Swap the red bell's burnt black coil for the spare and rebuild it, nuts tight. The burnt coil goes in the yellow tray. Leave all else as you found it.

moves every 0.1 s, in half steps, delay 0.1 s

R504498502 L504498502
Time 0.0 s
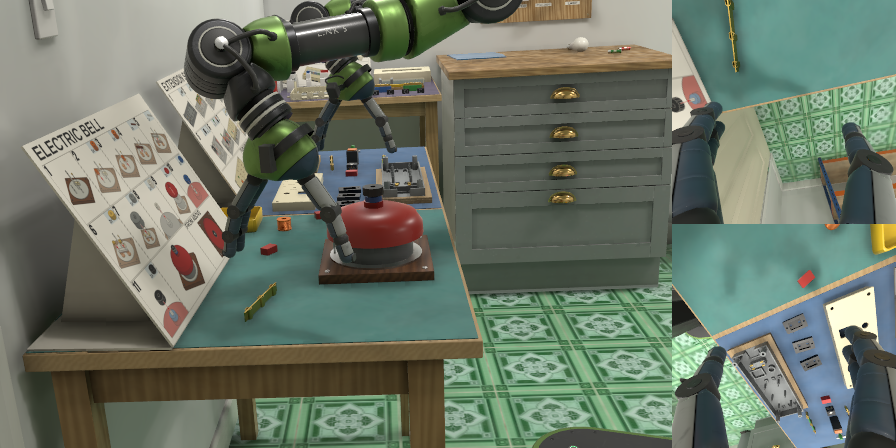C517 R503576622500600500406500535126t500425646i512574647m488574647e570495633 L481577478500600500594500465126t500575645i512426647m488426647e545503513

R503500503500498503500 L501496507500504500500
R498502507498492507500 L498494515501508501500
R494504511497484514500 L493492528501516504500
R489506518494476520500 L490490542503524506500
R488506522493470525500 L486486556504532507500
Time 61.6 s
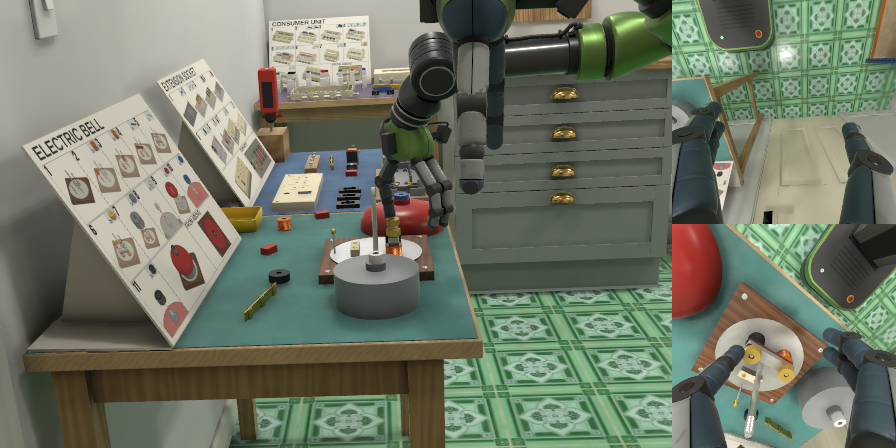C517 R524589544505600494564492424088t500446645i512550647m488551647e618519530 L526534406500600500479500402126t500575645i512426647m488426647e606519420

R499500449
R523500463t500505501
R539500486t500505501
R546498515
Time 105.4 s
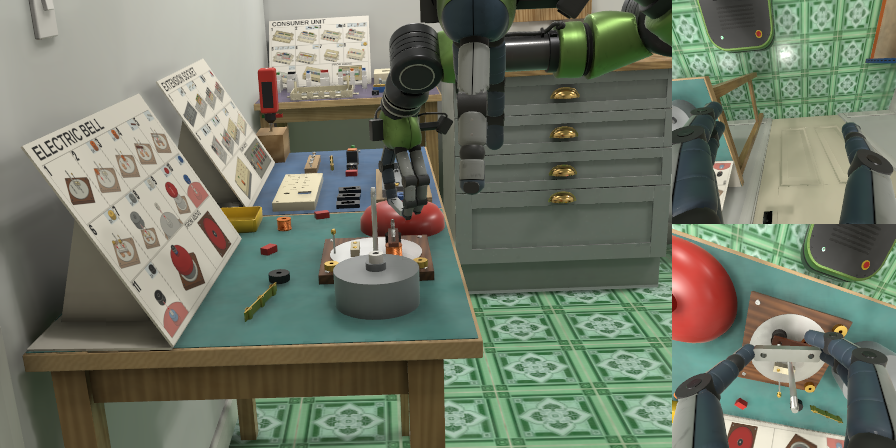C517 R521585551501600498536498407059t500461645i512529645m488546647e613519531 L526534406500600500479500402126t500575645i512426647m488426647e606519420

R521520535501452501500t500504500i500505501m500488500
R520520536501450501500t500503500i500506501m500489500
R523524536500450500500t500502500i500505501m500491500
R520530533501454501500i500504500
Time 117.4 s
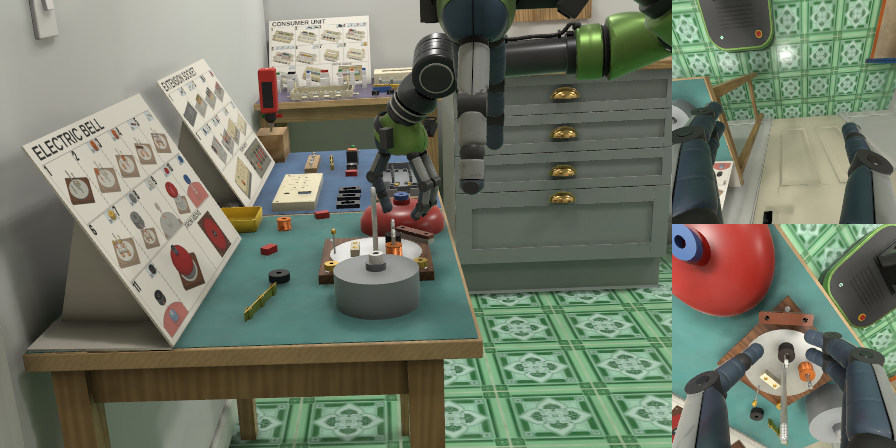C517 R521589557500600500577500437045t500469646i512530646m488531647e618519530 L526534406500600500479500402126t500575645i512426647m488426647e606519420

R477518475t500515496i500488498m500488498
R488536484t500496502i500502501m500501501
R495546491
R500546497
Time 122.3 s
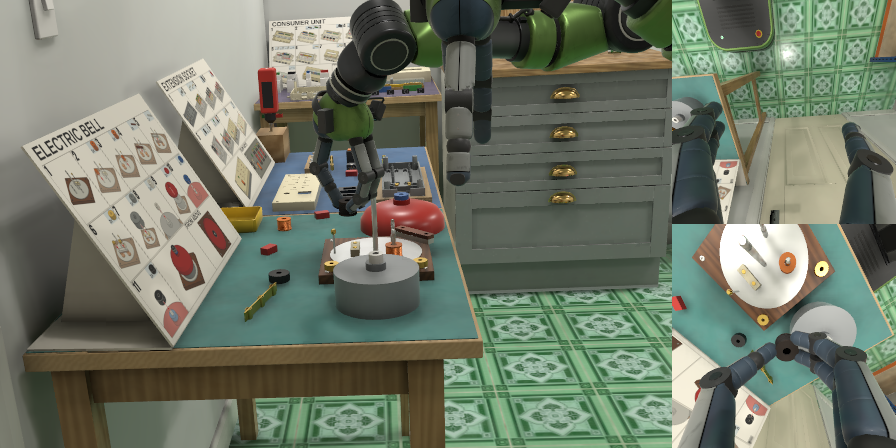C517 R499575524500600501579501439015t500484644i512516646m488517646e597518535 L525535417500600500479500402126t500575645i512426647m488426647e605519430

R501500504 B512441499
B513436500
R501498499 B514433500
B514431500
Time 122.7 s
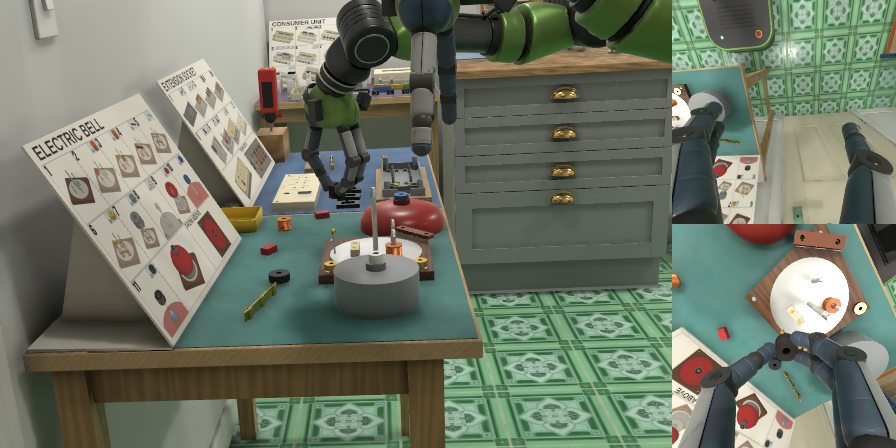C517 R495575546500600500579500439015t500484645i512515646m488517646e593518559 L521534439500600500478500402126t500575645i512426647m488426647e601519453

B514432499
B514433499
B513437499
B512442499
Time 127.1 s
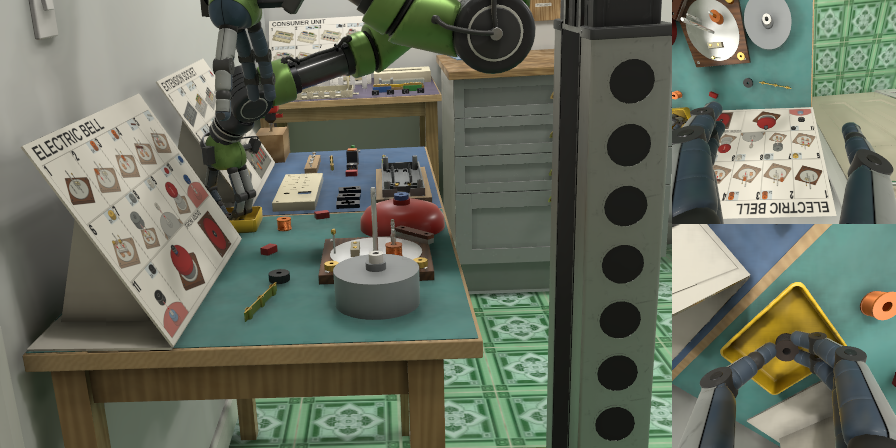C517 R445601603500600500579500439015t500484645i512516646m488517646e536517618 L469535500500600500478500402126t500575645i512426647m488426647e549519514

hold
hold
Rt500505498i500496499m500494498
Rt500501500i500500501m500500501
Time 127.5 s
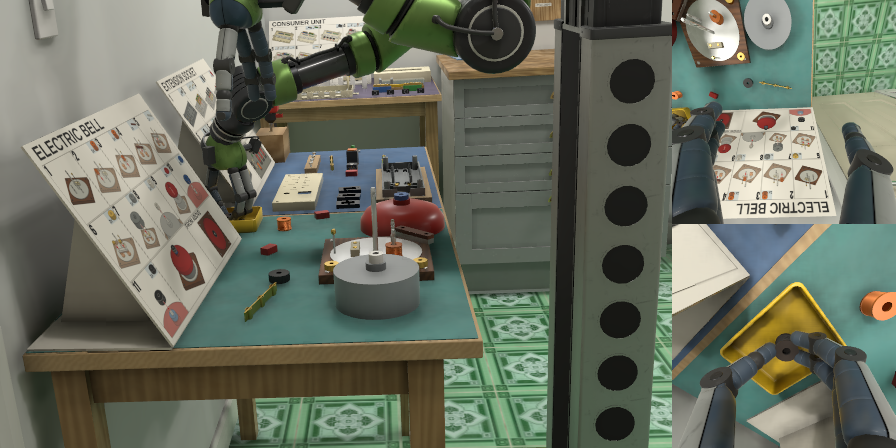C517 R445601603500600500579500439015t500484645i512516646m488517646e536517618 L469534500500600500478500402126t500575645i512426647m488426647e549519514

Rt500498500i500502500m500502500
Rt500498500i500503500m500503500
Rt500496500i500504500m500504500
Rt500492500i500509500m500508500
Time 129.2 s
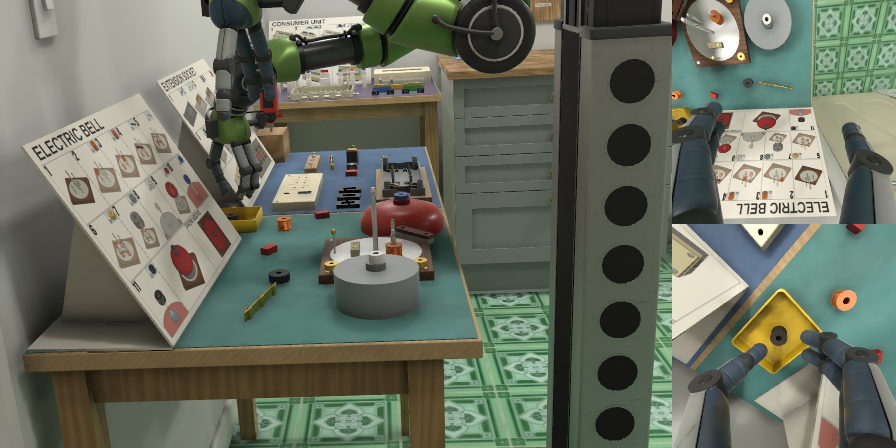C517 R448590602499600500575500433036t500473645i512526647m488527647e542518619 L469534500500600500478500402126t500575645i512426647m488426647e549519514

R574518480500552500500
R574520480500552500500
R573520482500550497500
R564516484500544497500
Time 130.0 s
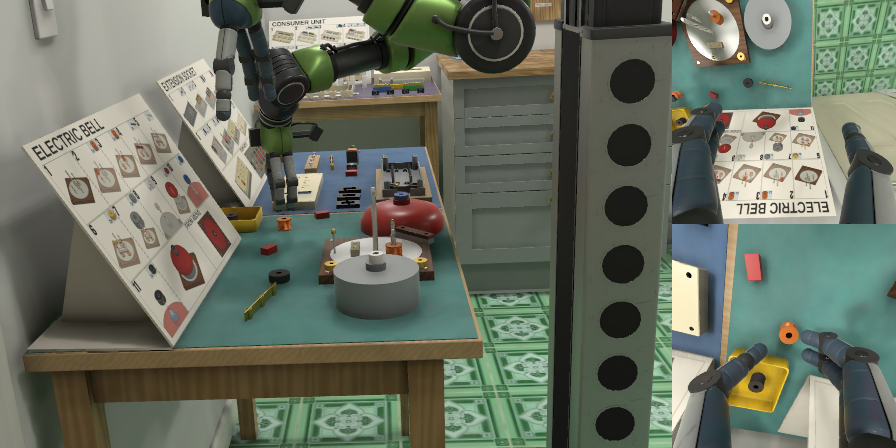C517 R469594596499600500532500405036t500473645i512526647m488527647e549519620 L469534500500600500478500402126t500575645i512426647m488426647e549519514

R503500500
R503500500
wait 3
R501500499499506499500
R501506499500510497500
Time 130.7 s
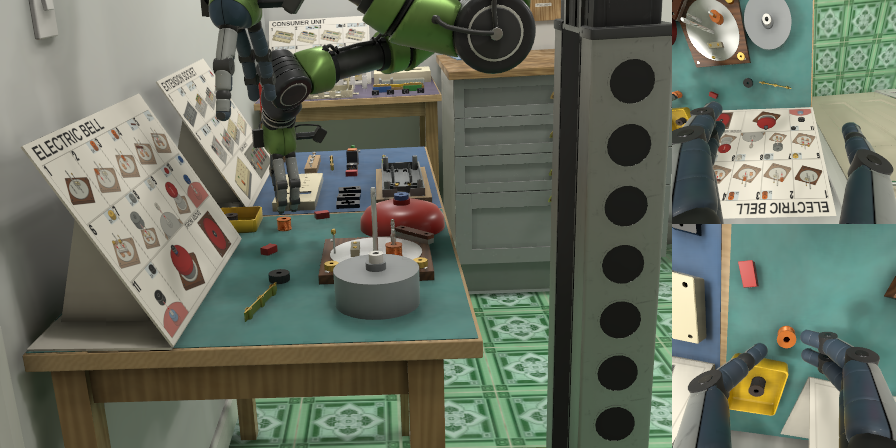C517 R471595596499600500529500404036t500473645i512526647m488527647e549519620 L469534500500600500478500402126t500575645i512426647m488426647e549519514

R499518499499514499500
R499530499500514500500
R499538499500510500500
R501538499
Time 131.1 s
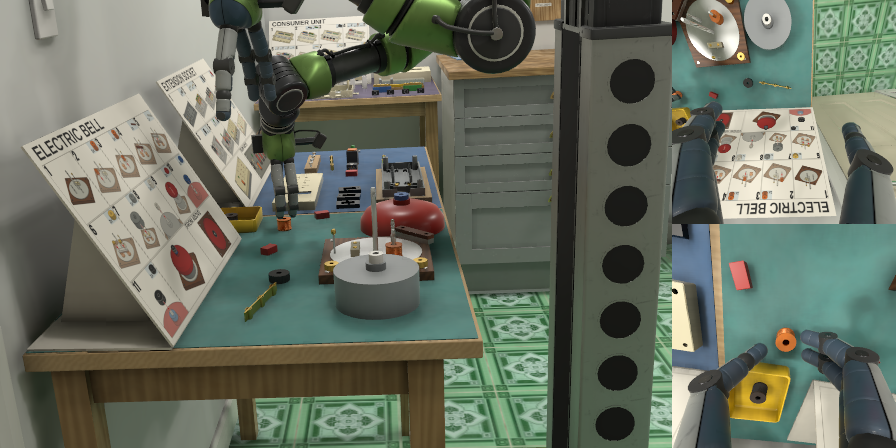C517 R470597596500600500523500403036t500473645i512526647m488527647e547519619 L469535500500600500478500402126t500575645i512426647m488426647e549519514

R503526500
R503514500
hold
hold
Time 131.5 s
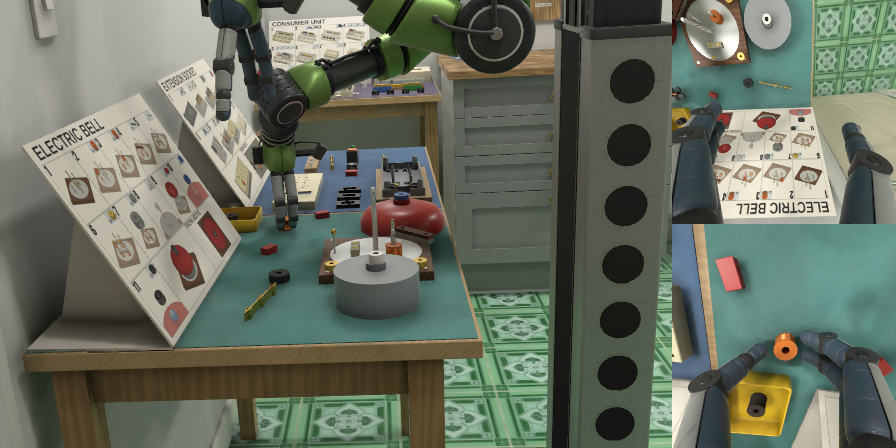C517 R470602595500600500520500402036t500473645i512526647m488527647e545518618 L469535500500600500478500402126t500575645i512426647m488426647e549519514

hold
Rt500503500i500496500m500496500
Rt500511500i500488500m500488500
hold
Rt500505500i500496500m500496500
Rt500503499i500497499m500497499
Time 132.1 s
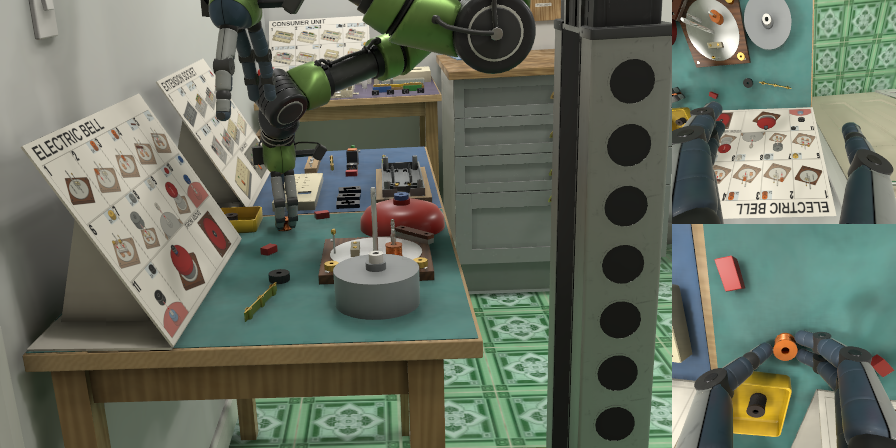C517 R470602595500600500520500402021t500480645i512518647m488519647e545518618 L469535500500600500478500402126t500575645i512426647m488426647e549519514

Rt500508497i500494498m500494498
Rt500512495i500490496m500490496
hold
R501496501t500511496i500490497m500490497
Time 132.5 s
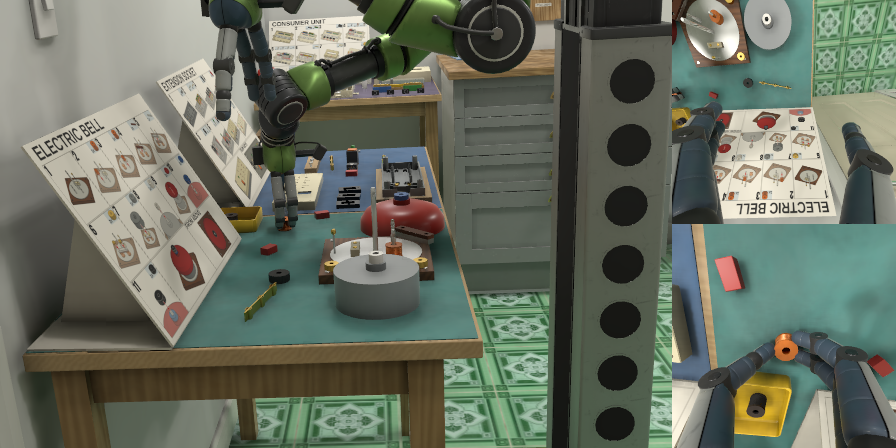C517 R470602595500600500520500402018t500482645i512517647m488517646e545518618 L469535500500600500478500402126t500575645i512426647m488426647e549519514

R501484501
R501468501
R501444504
R499428514500494500500
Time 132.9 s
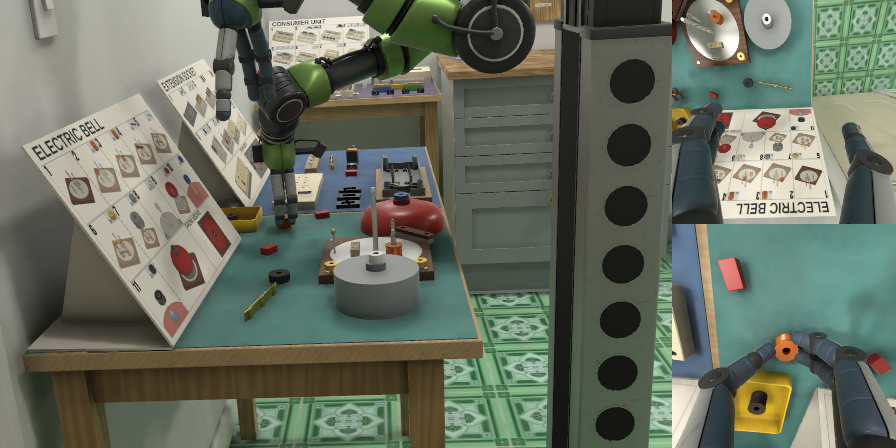C517 R470600596500600500520500402016t500483644i512516646m488517646e546518618 L469535500500600500478500402126t500575645i512426647m488426647e549519514

R495430542500484500500
R490442572500472500500
R483458597500462500500
R480468611501456501500
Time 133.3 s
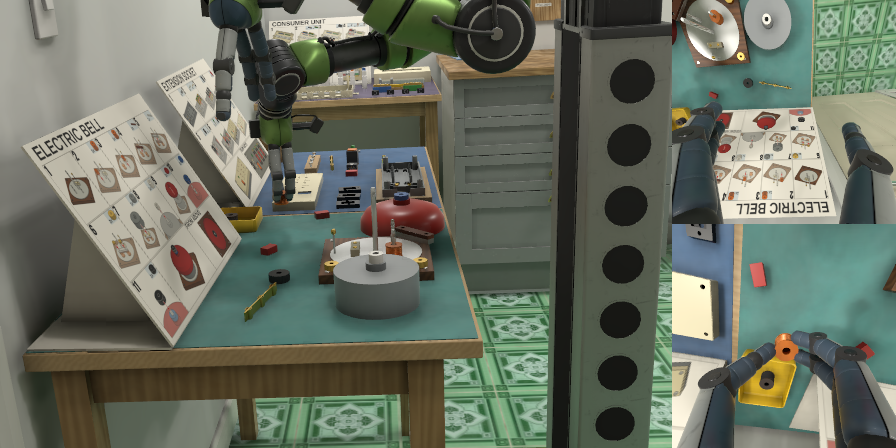C517 R469591599500600500525500403016t500483644i512516646m488517647e550519621 L469535500500600500478500402126t500575645i512426647m488426647e549519514

R480474617501454501500
R480476617501452501500
R478474618501452501500
R480476617501452501500
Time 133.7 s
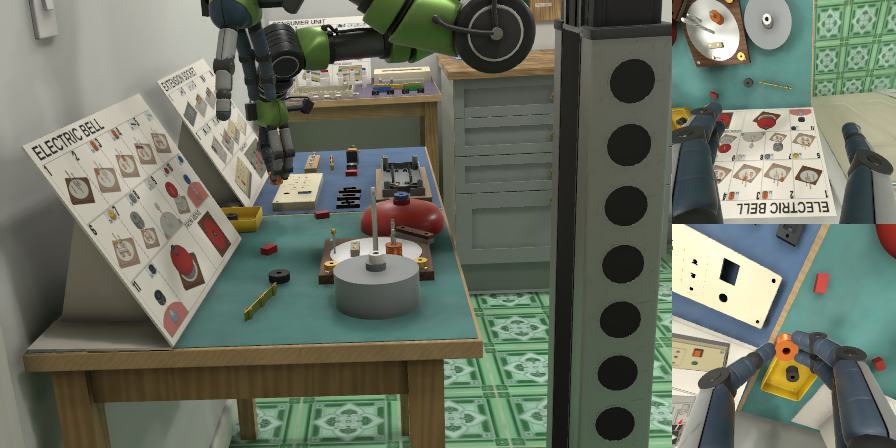C517 R465585618501600499550499413016t500483644i512516646m488517647e557519625 L469534500500600500478500402126t500575645i512426647m488426647e549519514

R480476614501454501500
R481478607503458503500
R485482587503466503500
R490486563501476501500
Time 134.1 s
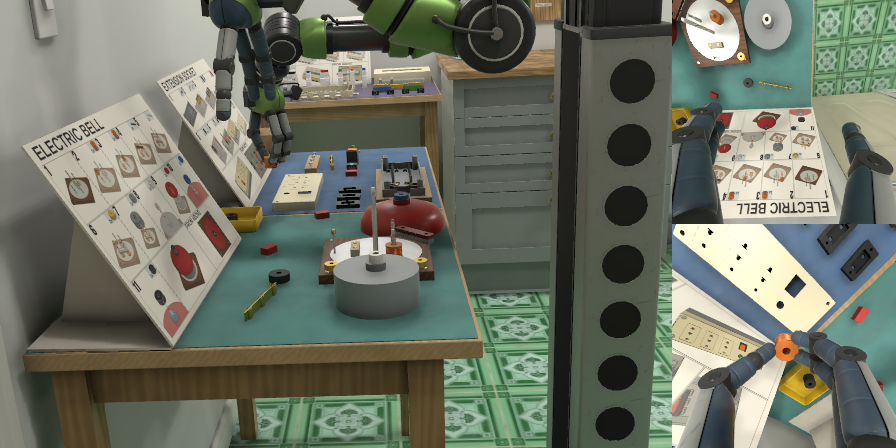C517 R462582635501600499568499427016t500483644i512516646m488517647e560519624 L469534500500600500478500402126t500575645i512426647m488426647e549519514

R496492537501486501500
hold
hold
hold
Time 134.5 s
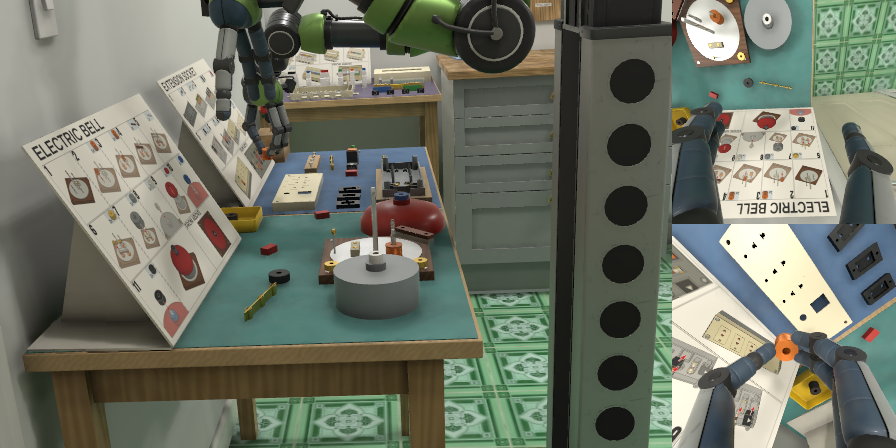C517 R460580645500600500578500437016t500483644i512516646m488517647e560519624 L469534501500600500478500402126t500575645i512426647m488426647e549519514

hold
R500498500
B499500500
B492501500
R503498500 B479503500
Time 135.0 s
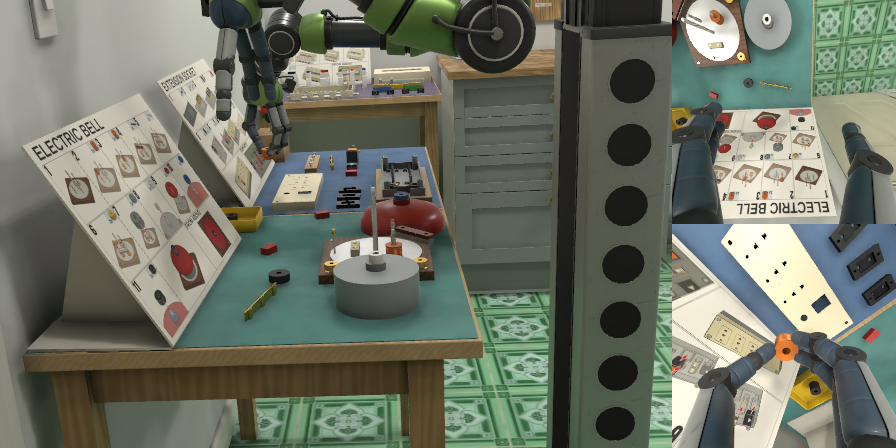C517 R460580645500600500578500437016t500483644i512516646m488517647e560519624 L469534500500600500478500402126t500575645i512426647m488426647e549519514

B463505499
B450506499
B442507499
B439508500
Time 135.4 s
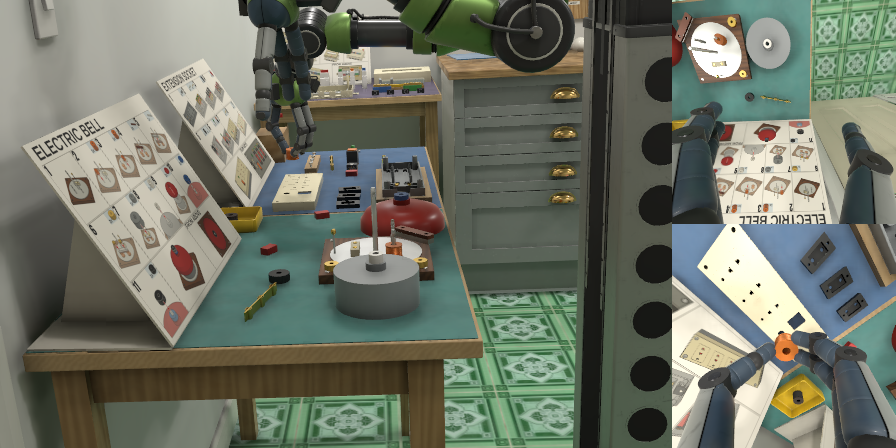C517 R476580643500600500578500437016t500483644i512516646m488517647e574519622 L484535498500600500478500402126t500575645i512426647m488426647e563519512

B442508499
B450506499
B462504499
B477503500
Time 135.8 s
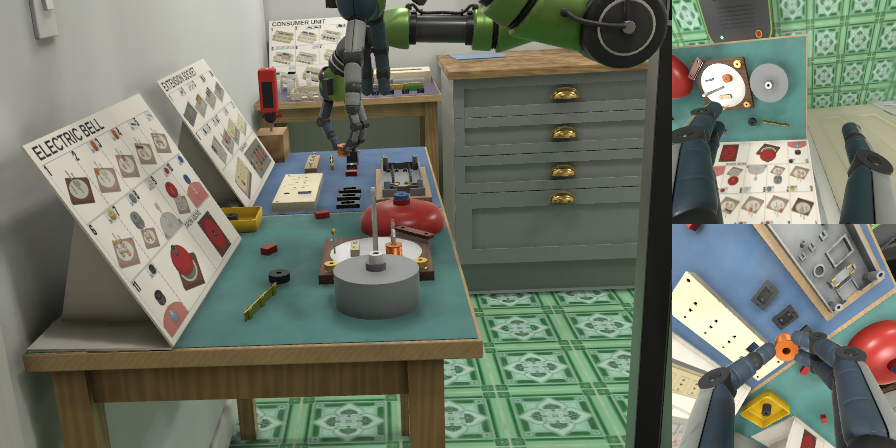C517 R498579639499600500577501437016t500483644i512516646m488517647e596519618 L507534494499600500478500402126t500575645i512426647m488426647e585519508

B491503500
B498508500
B498517500
B494528500
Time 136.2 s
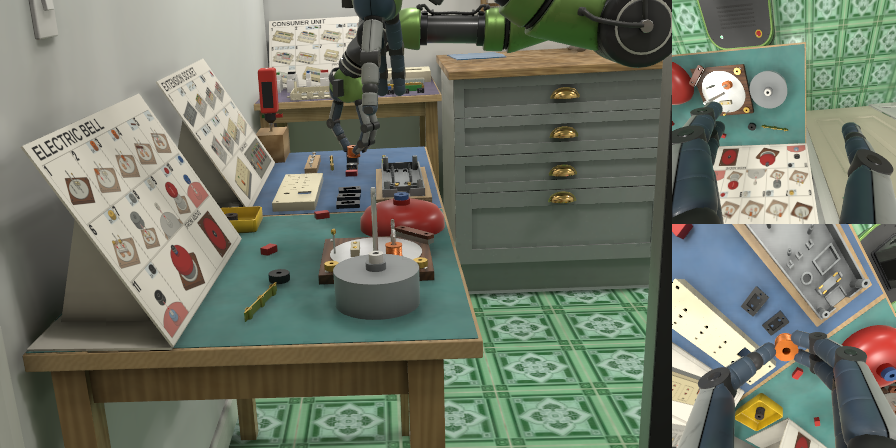C517 R503580637500600500577500437016t500483644i512516646m488517647e602519616 L511534493500600499478499402126t500575645i512426647m488426647e591519506

Rt500509497i500490496m500489496 B491538500
B489547500
B488555500
B487560500
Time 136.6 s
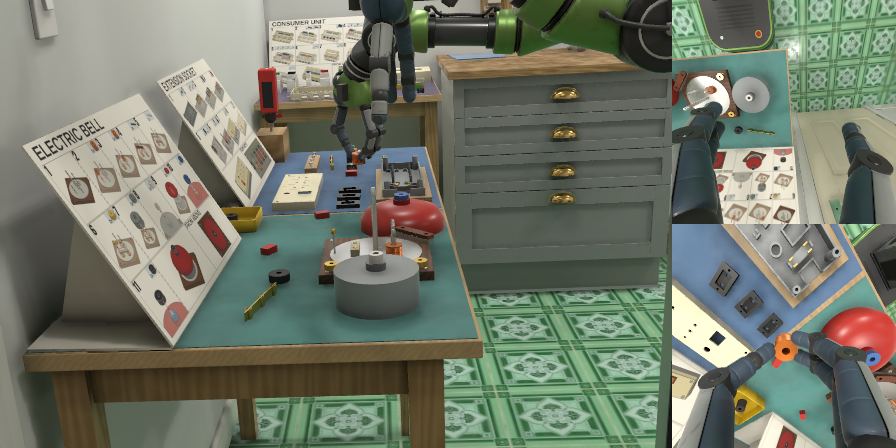C517 R506580620500600500577500437016t500483644i512516646m488516646e605519601 L514534475500600500478499402126t500575645i512426647m488426647e594519492

B486564500
B486566500
B486567500
B486566501
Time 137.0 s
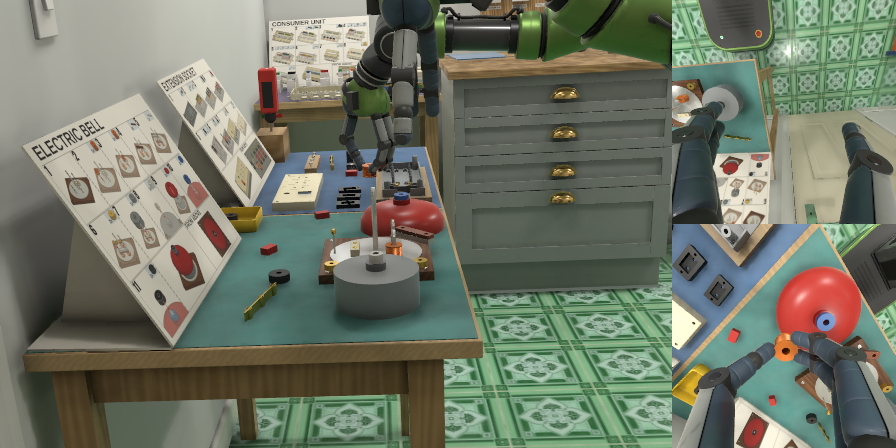C517 R510580594500600500577500437016t500483645i512516646m488516646e609519575 L518535449500600500478500402126t500575645i512426647m488426647e598519466

B486563501
B488558500
B489551500
B491543500
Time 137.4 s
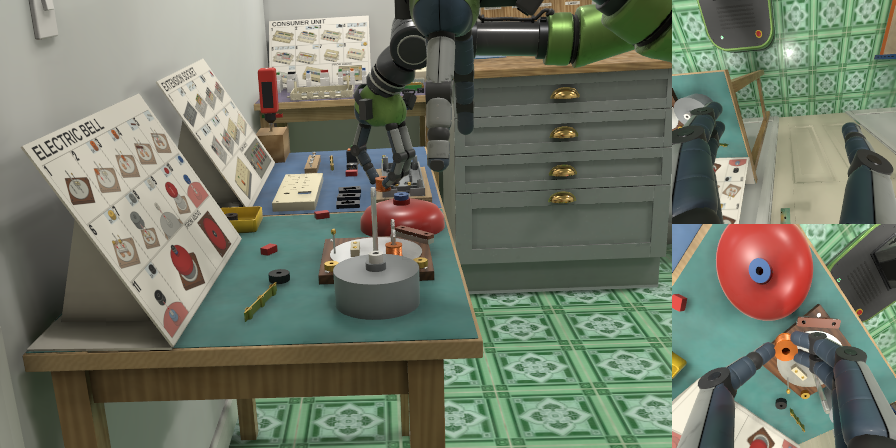C517 R514579570500600501578500437016t500483645i512516646m488516646e614519549 L523535425500600500478500402126t500575645i512426647m488426647e603519439

B492534500
B495525500
B497514500
hold
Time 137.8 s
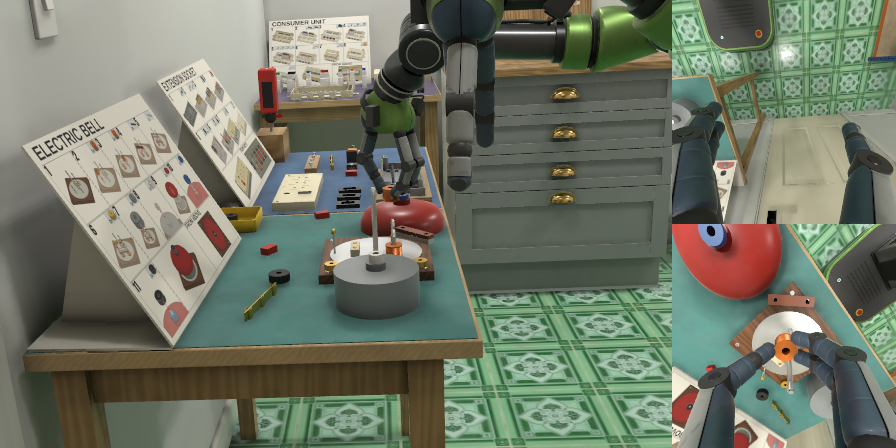C517 R517580555500600501578500437016t500483645i512516646m488516646e616519534 L525535410500600500478500402126t500575645i512426647m488426647e605519424

hold
hold
hold
hold
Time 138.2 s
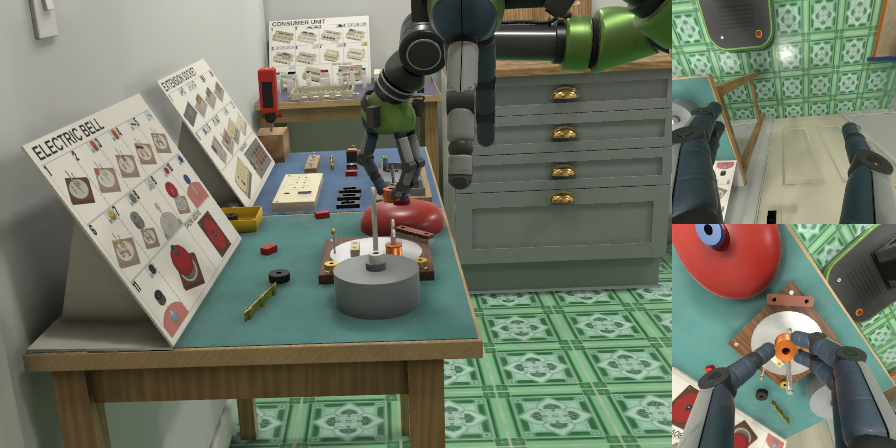C517 R517580555500600500578500437016t500483645i512516646m488516646e616519533 L525534410500600500478500402126t500575645i512426647m488426647e605519423

hold
hold
hold
hold
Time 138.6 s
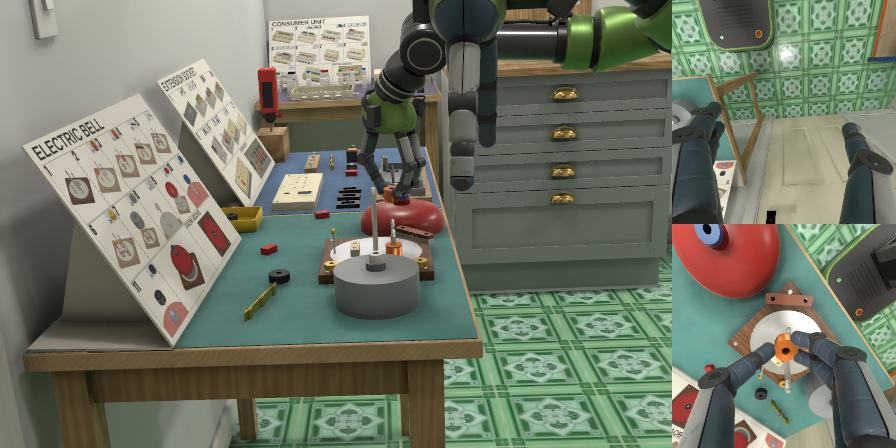C517 R517580554500600500578500437016t500483645i512516646m488516646e616519533 L525535409500600500478500402126t500575645i512426647m488426647e605519423

hold
R500506492
R502514482500498500500
R501526480
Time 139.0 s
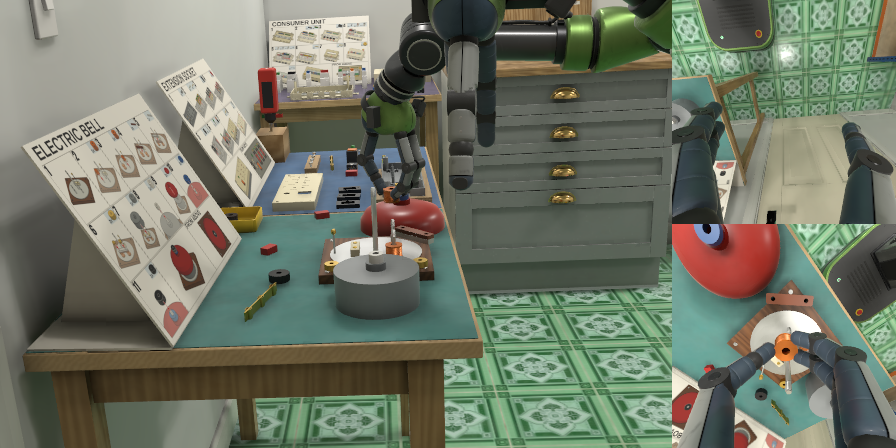C517 R517580554500600500578500437016t500483645i512516646m488516646e616519533 L525534410500600500478500402126t500575645i512426647m488426647e605519423

R501536486
R500536494
R503530497499500501500
R503522500
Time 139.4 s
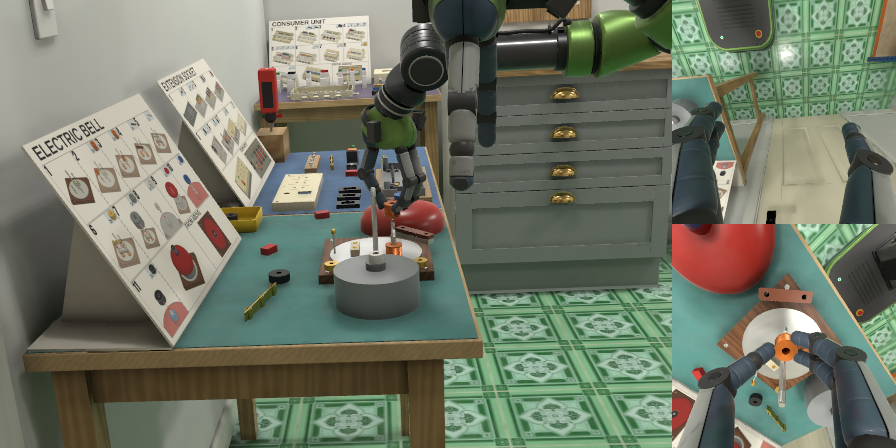C517 R517586551500600500578500438016t500483645i512516646m488516646e616519533 L525534409500600500478500402126t500575645i512426647m488426647e605519423

R503516500
R503510500
hold
hold
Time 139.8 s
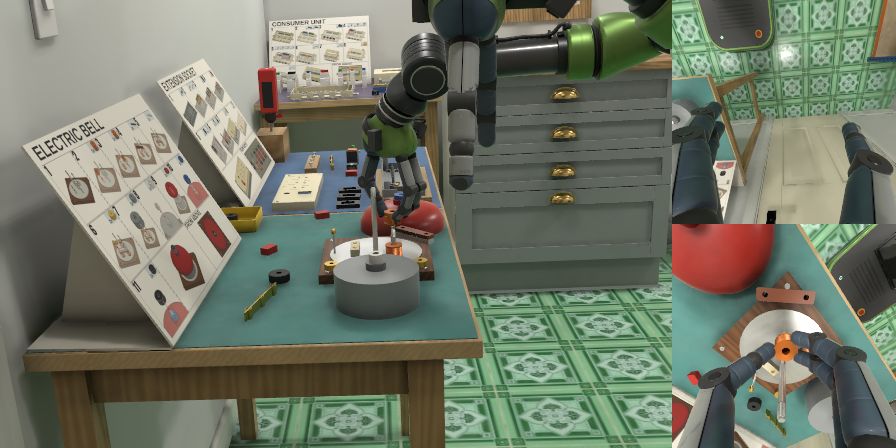C517 R517589552500600500578500438016t500483645i512516646m488516646e616519533 L525534410500600500478500402126t500575645i512426647m488426647e605519423

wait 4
R501498499
hold
hold
R501510499
R501524499
R503538500
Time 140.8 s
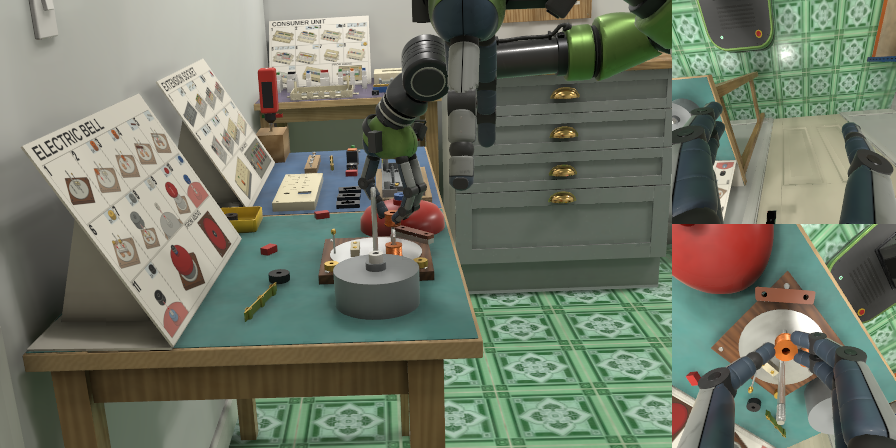C517 R517589551500600500578500438016t500483645i512516646m488516646e616519533 L525534410500600500478500402126t500575645i512426647m488426647e605519423

R501544501
R501542501
R501534499
R501520499
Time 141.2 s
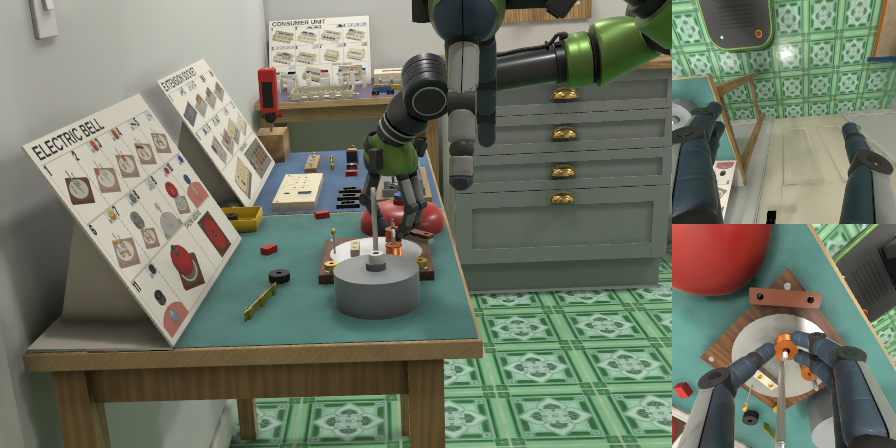C517 R517596551500600500578500437016t500482645i512516646m488516646e614519533 L525534410500600500478500402126t500575645i512426647m488426647e605519423

hold
R503504500
hold
Ri500492497
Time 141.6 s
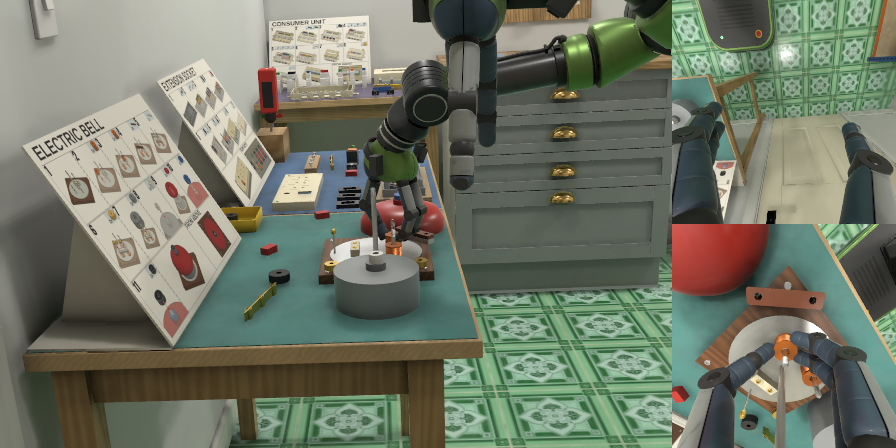C517 R517598551500600500578500438016t500482645i512515646m488516646e614519533 L525534410500600500478500402126t500575645i512426647m488426647e605519423

R503502500
Rt500505499i500496499m500495499
Rt500499500i500499500m500499500
Rt500498500i500501500m500501500
Rt500497500i500503500m500503500
Rt500497500i500504500m500504500
Rt500492500i500510500m500510500
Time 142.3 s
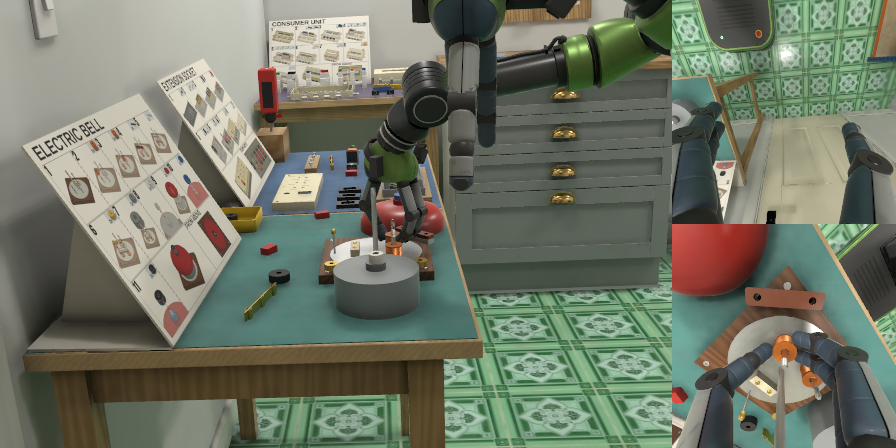C517 R517598551500600500578500438021t500479645i512517646m488518646e614519533 L525535410500600500478500402126t500575645i512426647m488426647e605519423

Rt500484500i500517500m500517500
Rt500477500i500524500m500523500
Rt500475500i500526500m500525500
Rt500483500i500519500m500519500
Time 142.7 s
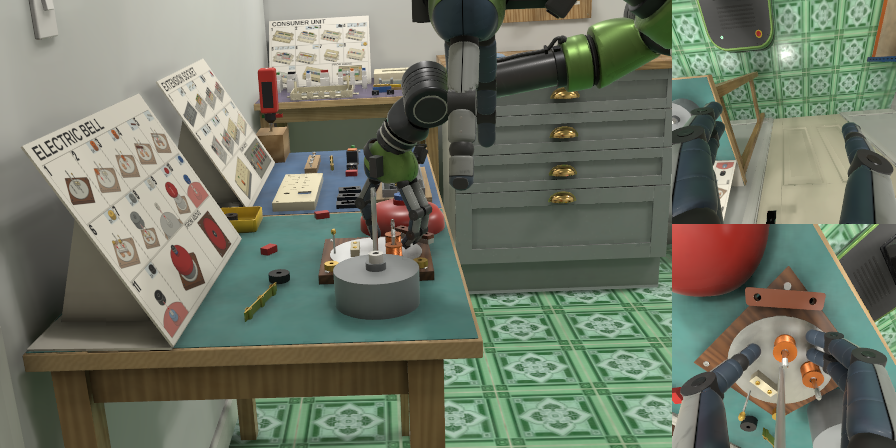C517 R517598551500600500578500438049t500465645i512532646m488532647e614519533 L525534410500600500478500402126t500575645i512426647m488426647e605519423

Ri500511500m500511500
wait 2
Rt500499500
R503490500
R503474500
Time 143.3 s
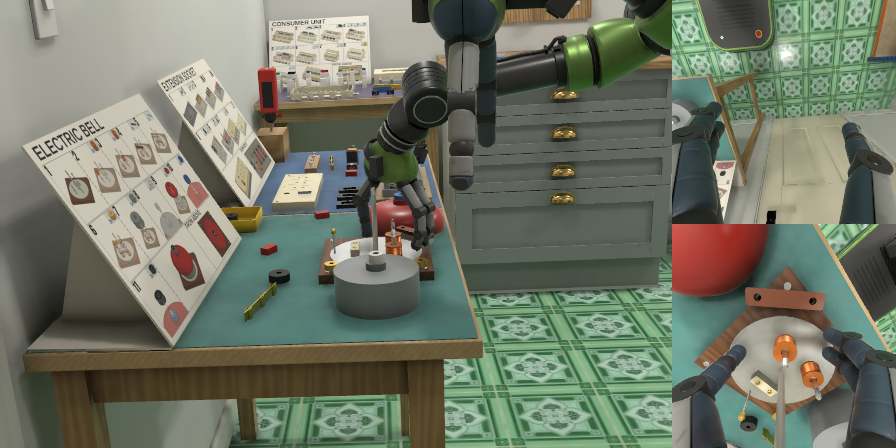C517 R517598551500600500578500438085t500449645i512550646m488550647e614519533 L525534410500600500478500402126t500575645i512426647m488426647e605519423

R506454503
R510436507
R522446524
R542480543499502499500
